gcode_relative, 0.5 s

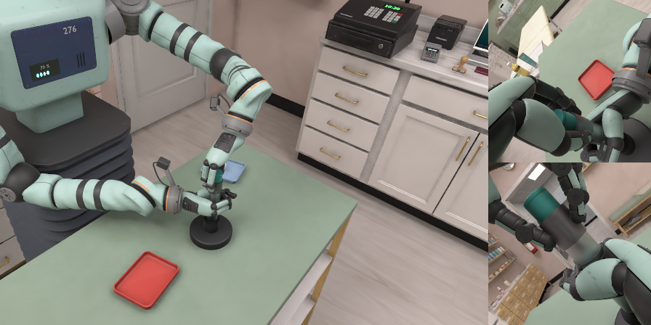R 547 87 103, 34 94 0, 94 -34 -1, 0, tips 19 52 93, 17 35 60, 4 33 58. L 533 37 159, 0 0 -100, -18 98 0, 19, tips 16 -23 105, 20 -54 105, 4 -55 105. Base. Camera 887 -429 664, -42 68 -61, 80 59 10

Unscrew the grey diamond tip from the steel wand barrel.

T2 G91 G1 X0.4 Y0.7 Z0.2 A0.0 B0.0 C3.2 S4.5
T2 M100 (thumb) -4.3 7.4 2.4
T2 M100 (index) 0.8 -1.7 0.5
T2 M100 (middle) 0.8 -4.7 1.6
